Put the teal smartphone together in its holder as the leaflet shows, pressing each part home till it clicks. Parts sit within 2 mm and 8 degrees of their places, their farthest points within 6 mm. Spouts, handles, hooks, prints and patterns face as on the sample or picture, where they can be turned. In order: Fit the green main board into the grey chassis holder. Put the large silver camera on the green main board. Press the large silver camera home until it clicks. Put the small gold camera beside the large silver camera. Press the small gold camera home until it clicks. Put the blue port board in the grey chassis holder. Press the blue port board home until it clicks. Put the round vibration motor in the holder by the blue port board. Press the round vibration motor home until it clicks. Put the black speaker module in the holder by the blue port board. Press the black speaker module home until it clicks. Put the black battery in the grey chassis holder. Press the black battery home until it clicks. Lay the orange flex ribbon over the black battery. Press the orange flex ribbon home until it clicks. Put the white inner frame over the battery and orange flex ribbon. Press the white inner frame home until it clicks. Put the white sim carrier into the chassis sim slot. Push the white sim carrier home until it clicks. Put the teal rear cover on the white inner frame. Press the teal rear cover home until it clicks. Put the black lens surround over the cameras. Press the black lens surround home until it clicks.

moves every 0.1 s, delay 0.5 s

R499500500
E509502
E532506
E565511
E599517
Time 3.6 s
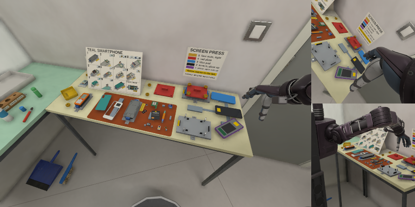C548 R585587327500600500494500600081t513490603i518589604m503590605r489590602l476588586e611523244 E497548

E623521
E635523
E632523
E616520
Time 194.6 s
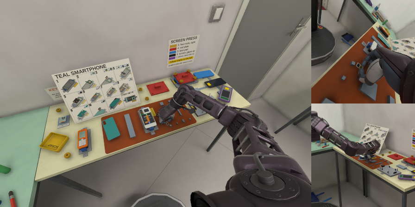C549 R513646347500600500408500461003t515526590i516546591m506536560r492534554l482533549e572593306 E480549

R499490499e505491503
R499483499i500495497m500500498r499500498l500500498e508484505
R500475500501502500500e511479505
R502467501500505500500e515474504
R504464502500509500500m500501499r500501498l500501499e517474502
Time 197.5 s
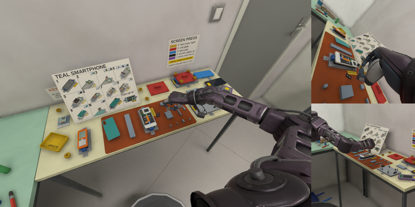C549 R514621351456588516414453520004t515526591i516547592m506537553r492534548l482534543e595579294 E480549

R494499501498510502500
R494499500499508501500
R499500500499507500500
R501500501498506499500e497480510
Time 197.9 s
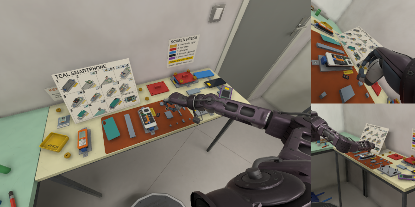C549 R513621353454586524424448539004t514526591i516546592m506537553r492535547l482535543e597577291 E480549

R500501500497506499500
R498501501497508498500
R497502501496510497500
R496502502495512496500
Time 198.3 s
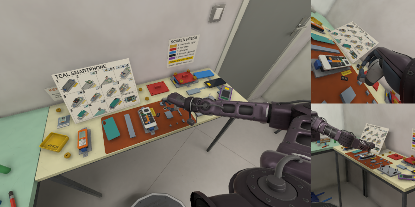C549 R512621353455585528431447549003t514526591i516546592m506537553r492535547l482535543e597568296 E480549

R496503503493512494500
R497503503492511493500
R497503503492510493500e489490512
R496503503492509492500e488493512
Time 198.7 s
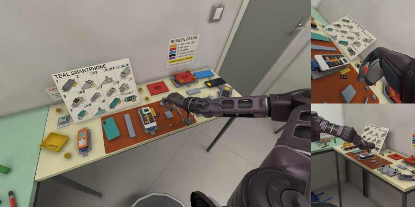C549 R512621354460587529436451559004t514526591i516546592m506537553r492535547l482535543e595561300 E480549

R496504503491508491500e486494513
R496504504490508491500e485492514
R496504504489507490500
R496504504488506489500e480488515
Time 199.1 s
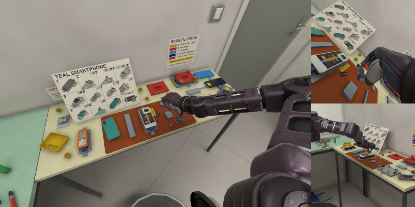C549 R511623356472592526443462573004t514526591i516546592m506537553r492535547l482535543e591556306 E480549

R496504504487506489500e480490514
R494504504489504492500e481497512
R490505504e485504509
R484510508e484512510
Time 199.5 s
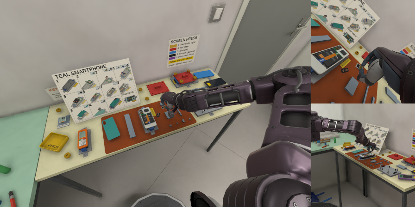C549 R511625357486598516449479583004t514526591i516546592m506537553r492535547l482535543e585553311 E480549

R476515513
R473520514
R476523511500500500500
R485521507
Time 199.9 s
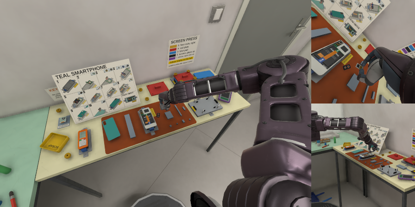C549 R509627358500600500453500588004t514526591i516546592m506537553r492535547l482535543e576550317 E480549

R494516502
R499509500
R500503499
hold
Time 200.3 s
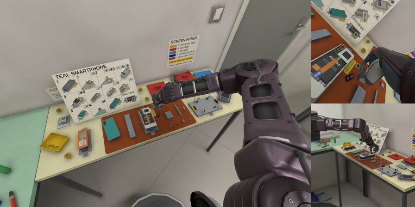C549 R499636364500600500453501588004t514526591i516546592m506537553r492535547l482535543e564557323 E480549

hold
hold
hold
hold
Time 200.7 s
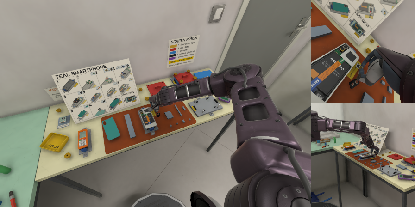C549 R497641365500600500453500588004t514526591i516546592m506537553r492535547l482535543e561560324 E480549

hold
hold
R499499499499501501500
R498499499499503502500
R497499499498504502500
R497499498498503501500
R497499499499502501500
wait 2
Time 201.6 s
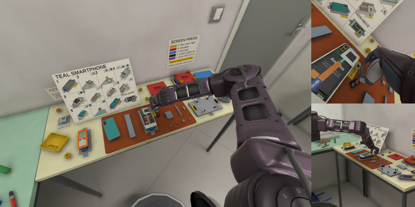C549 R497641365499600499454500589003t514526591i516546592m506537553r492535547l482535543e561560324 E480549

R499499499
hold
hold
hold
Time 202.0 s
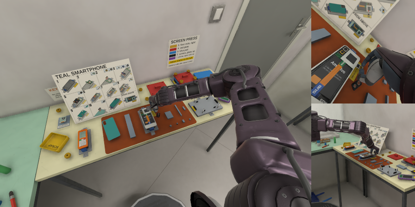C549 R496641365497600497458502591003t513526591i516546592m506537553r492535547l482535543e561561324 E480549

hold
R498500499
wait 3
R499500498
hold
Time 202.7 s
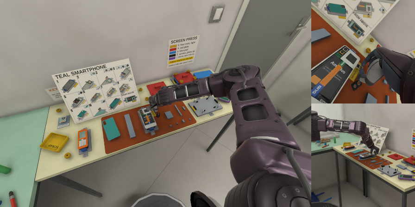C549 R496641365497600497458501591003t513526591i516546592m506537553r492535547l482535543e561561324 E480549

hold
hold
hold
hold
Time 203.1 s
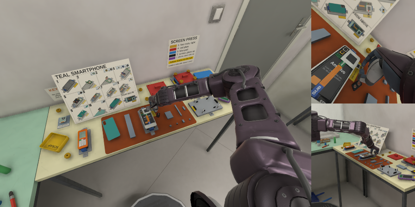C549 R496641365497600497458501591003t513526591i516546592m506537553r492535547l482535543e560561324 E480549

R499500499t502504498r500501500
hold
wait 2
R498499498500500498500
R498499498500501496500
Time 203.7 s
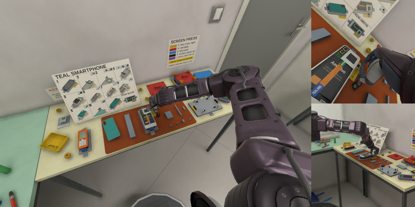C549 R496641365497600497458501591003t513526591i516546592m506537553r492535547l482535543e561561324 E480549

R499499498
R499499497
hold
hold
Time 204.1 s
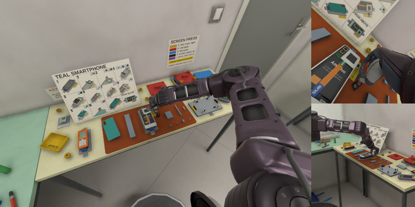C549 R496641365498600497458502591004t514525591i516546592m506537553r492536547l482535543e560561324 E480549

hold
R499499500
R498499501
R498499501500501499500
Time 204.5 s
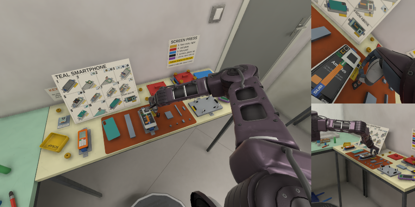C549 R496641364500600497458503591004t514525591i516546592m506537553r492536547l482535543e559561324 E480549

R498500501500502499500
hold
hold
hold
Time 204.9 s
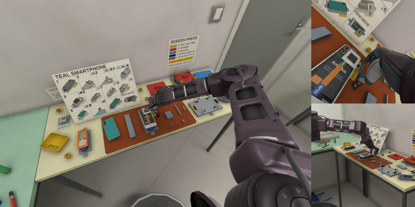C549 R496641365500600497458503591004t514525591i516546591m506537553r492536547l482535543e559561324 E480549

R500499499500502500500
R499499498500504500500
R499499498500504500500
R498500498
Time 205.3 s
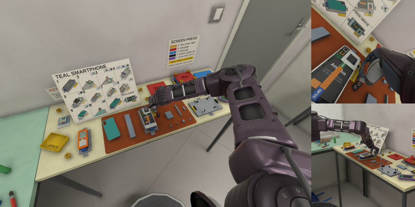C549 R496641365501600497460503592004t514525591i516546591m506537553r492536547l482535543e558561324 E480549

R497500497
hold
R497499498
Rt501505497i501496498
